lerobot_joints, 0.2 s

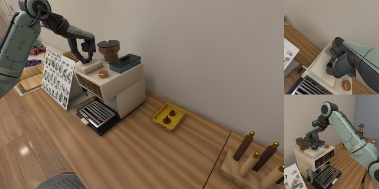R joints 15 0 135 5 -96 -6, 507 -75 1054, 4 0 -100, 99 -12 4, 10, tips 19 34 148, 21 72 150, 8 54 75, -13 52 67. Torso joints 757. Camera 82 -630 1309, 68 42 -60, 49 -87 -6
{"j1.pos": 14.9, "j2.pos": -0.4, "j3.pos": 135.2, "j4.pos": 5.0, "j5.pos": -95.7, "j6.pos": -5.6, "grip.pos": 8, "thumb_x.pos": 19.3, "thumb_y.pos": 34.5, "thumb_z.pos": 148.3, "index_x.pos": 21.2, "index_y.pos": 72.2, "index_z.pos": 150.2, "middle_x.pos": 8.4, "middle_y.pos": 54.5, "middle_z.pos": 75.4, "ring_x.pos": -13.5, "ring_y.pos": 52.2, "ring_z.pos": 67.4, "t1.pos": 757.3}

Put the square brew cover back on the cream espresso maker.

{"j1.pos": 14.9, "j2.pos": -0.2, "j3.pos": 135.3, "j4.pos": 5.0, "j5.pos": -96.1, "j6.pos": -5.6, "grip.pos": 9, "thumb_x.pos": 19.3, "thumb_y.pos": 33.8, "thumb_z.pos": 148.3, "index_x.pos": 21.3, "index_y.pos": 72.4, "index_z.pos": 150.0, "middle_x.pos": 8.4, "middle_y.pos": 54.5, "middle_z.pos": 75.3, "ring_x.pos": -13.5, "ring_y.pos": 52.3, "ring_z.pos": 67.5, "t1.pos": 757.2}
